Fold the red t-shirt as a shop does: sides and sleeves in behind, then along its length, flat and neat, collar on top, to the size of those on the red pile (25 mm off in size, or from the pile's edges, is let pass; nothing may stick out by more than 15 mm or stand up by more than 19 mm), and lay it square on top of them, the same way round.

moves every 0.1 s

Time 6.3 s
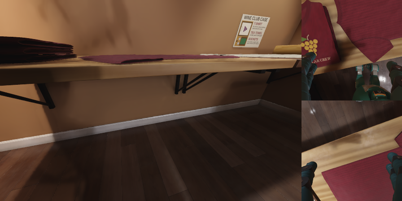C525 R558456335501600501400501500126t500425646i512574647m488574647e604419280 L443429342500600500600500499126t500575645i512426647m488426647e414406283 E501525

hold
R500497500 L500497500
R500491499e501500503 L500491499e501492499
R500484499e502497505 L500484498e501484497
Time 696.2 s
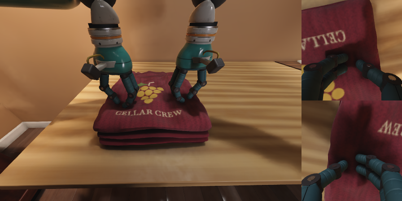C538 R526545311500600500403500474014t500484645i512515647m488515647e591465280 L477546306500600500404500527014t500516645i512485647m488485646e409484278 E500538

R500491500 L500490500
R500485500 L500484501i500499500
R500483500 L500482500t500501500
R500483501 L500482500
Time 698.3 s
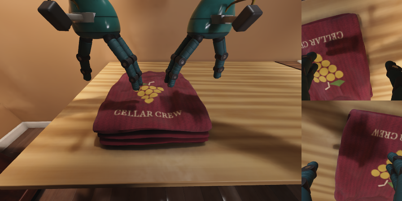C538 R528527308500600500404500472126t500427646i512574646m488574646e596455277 L474527305500600500404500528126t500573646i512427647m488427647e405474278 E500538

R503490497500499500500t500498500 L496490499500501500500t500502499i500499500
R504490497e503491497 L495490498
R503491496500499500500 L495490498500501500500
R503490496 L495490499
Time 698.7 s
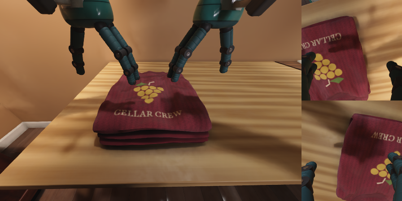C538 R530523307500600500404500471126t500424646i512574646m488574646e597452276 L472523304500600500405500530126t500575645i512426647m488426646e403472277 E500538

R504490496500499500500 L495491498500501500500
R504490497 L495490498
R503490496499499500500 L496490498500501500500
R503490496 L495490499
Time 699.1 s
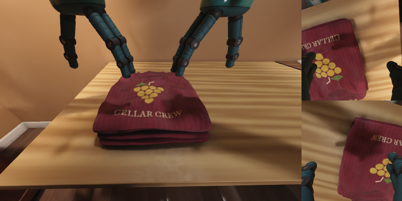C538 R531518305500600500405500470126t500425646i512574646m488574646e599449275 L470518303500600500405500531126t500575645i512426647m488426646e401469276 E500538

R504490497500499500500 L495490498
R503490497 L495490498500501500500
R503490496500499500500 L496491499
R503491497 L496491499500501500500
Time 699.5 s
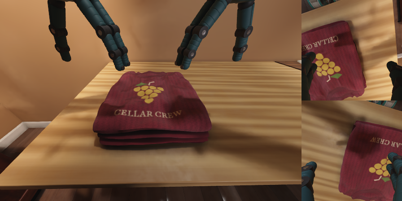C538 R533514303500600500405500469126t500425646i512574646m488574646e601447273 L467514303500600501405500532126t500575645i512426647m488426646e399467275 E500538

R504491497 L496491498
R503492497500499500500 L495492498500501500500
R502492497 L496492499
R502492497500499500500 L496492499
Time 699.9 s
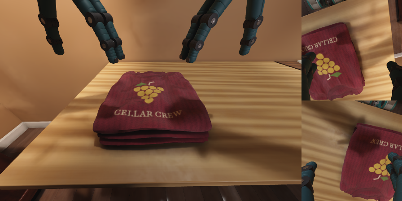C538 R534510302500600500405500468126t500425646i512574646m488574646e603445272 L466510302500600501406500533126t500575645i512426647m488426646e397465274 E500538

R503493498 L497493499499501500500
R503494498 L497494499
R502494498 L497494499
R501495498500499500500 L497495499
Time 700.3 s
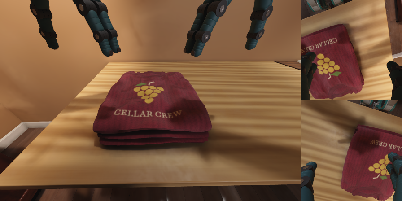C538 R535507301500600500406500467126t500425646i512574646m488574646e604444270 L464507301501600500406501534126t500575645i512426647m488426646e396463274 E500538

R501496498 L498496499
R501497499 L499497500
R501499500
hold
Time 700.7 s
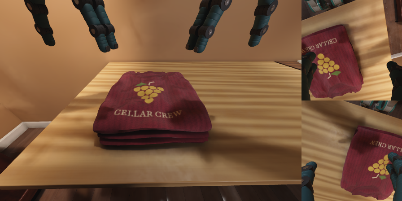C538 R536506301500600500406500466126t500425646i512574646m488574646e604443270 L464506301500600500406501534126t500575645i512426647m488426646e396463274 E500538

hold
R500500495 L500500494
R500500489 L500500488
R499500484 L500500484
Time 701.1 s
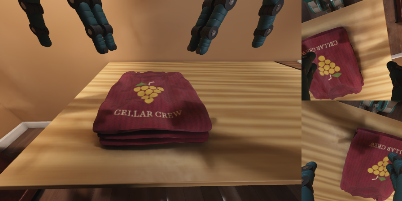C538 R536506298500600500406500466126t500425646i512574646m488574646e605443269 L464506298500600500406500534126t500575645i512426647m488426646e395463273 E500538

R499500480 L500500481e494496496
R500499477 L499500478
R500499476 L499500476500501500500
R499500477 L500500477
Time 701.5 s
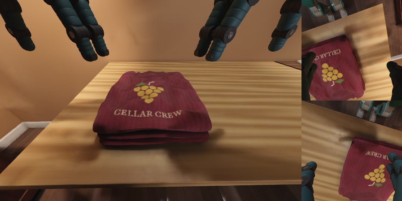C538 R536506288500600501406500466126t500425646i512574646m488574646e608442267 L463506288500600500406500535126t500575645i512426647m488426646e392461271 E500538

R499500480 L500500479500500500500
R500500484 L500500483
R500500487e501495497 L500500487
R500500492 L500500493
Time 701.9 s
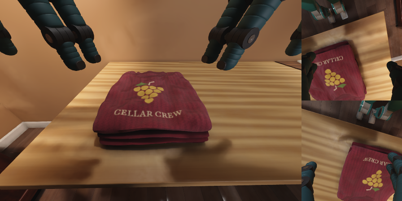C538 R536506281500600501406500466126t500425646i512574646m488574646e609441265 L464506281500600500406500535126t500575645i512426647m488426646e391461270 E500538

hold
hold
hold
hold
